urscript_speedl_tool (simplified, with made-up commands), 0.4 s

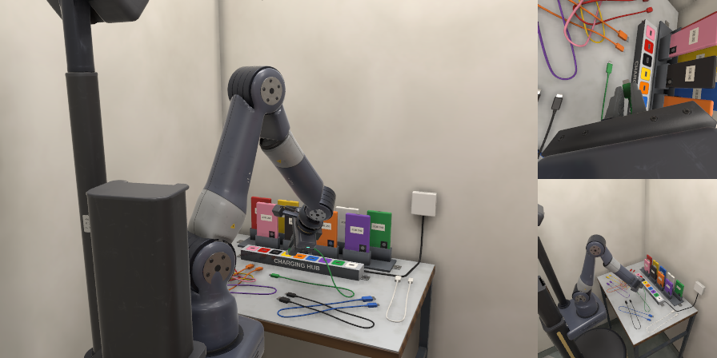R 61 493 1291, -27 75 61, -3 -64 77, 15. Base. Camera 590, 0 22 97, 100 1 0

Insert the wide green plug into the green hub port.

speedl(in_tool([-0.086, 0.023, -0.021, 0.05, -0.47, -0.94]), a=5)
rq_move(254)
set_base([0.000, 0.000, 0.000])
